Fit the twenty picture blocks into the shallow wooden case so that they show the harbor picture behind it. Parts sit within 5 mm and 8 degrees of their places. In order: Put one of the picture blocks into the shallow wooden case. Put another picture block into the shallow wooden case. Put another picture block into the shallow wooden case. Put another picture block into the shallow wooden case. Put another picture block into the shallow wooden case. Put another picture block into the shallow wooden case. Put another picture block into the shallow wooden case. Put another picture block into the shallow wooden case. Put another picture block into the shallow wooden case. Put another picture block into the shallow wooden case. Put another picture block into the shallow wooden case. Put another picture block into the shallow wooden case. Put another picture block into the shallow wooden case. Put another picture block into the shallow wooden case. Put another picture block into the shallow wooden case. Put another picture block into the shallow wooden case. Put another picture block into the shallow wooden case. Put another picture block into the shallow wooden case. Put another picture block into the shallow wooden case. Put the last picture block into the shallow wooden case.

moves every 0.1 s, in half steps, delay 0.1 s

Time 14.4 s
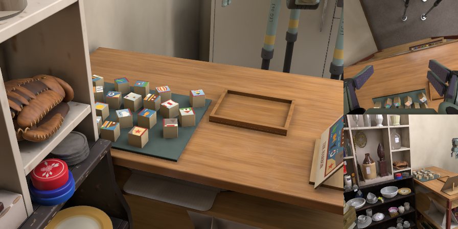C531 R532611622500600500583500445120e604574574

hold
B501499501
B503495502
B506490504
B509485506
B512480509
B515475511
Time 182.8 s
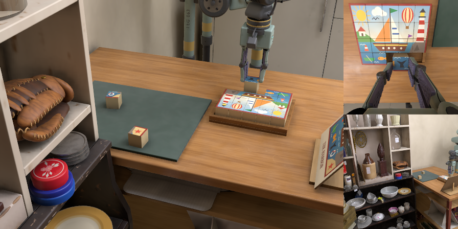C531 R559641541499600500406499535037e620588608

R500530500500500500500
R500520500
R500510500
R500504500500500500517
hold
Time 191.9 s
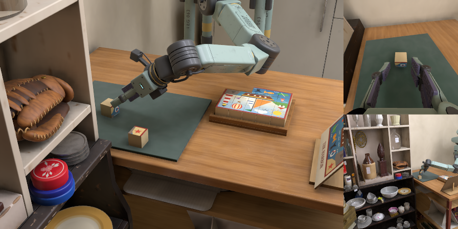C531 R467644515434564539551500586052e566630556

R500500500
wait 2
R490514507
R480530513
R472536516
R472532516
R479522511
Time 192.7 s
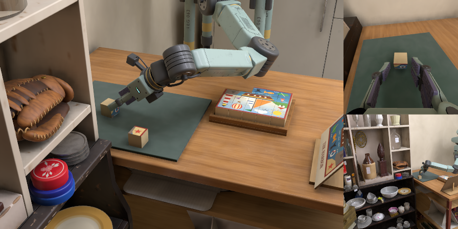C531 R464648517434564539551500586052e565633557

R487514509
R492508505
R495506503500500500480
R497504499
R498504501
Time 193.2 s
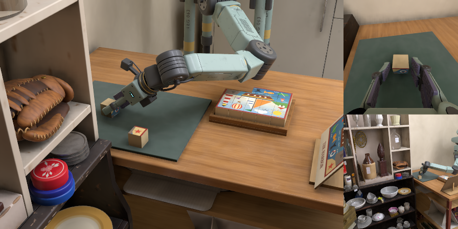C531 R460652519434564539551500586051e564635557

hold
hold
hold
R500490500
R500478500499500498500
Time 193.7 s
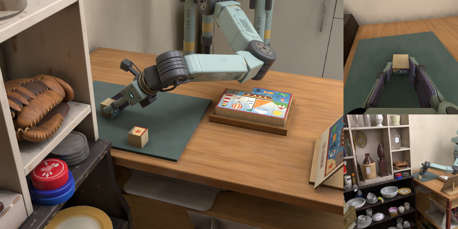C531 R460652520434564539551500586037e564635557

R506468501496504493500
R514468503490508485500
R529476505479516468500
R543486508468524454500
R553490508459528445500
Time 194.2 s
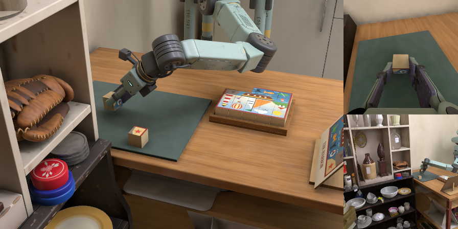C531 R463646520444574537555500583037e563626555

R554494510455528446500
R556496513451530446500
R558498515447530448500e508412509
R558500515445530452500e519402518
R559502517445530457500e521412522
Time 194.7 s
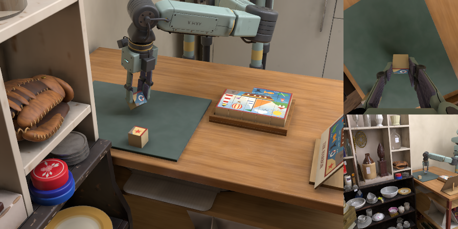C531 R477645523493599507575501566037e563603554

R561508517442530459500
R560512518442528462500
R554514517446526468500
R548514514453522476500e521480515
R534510509469516485500e517498508
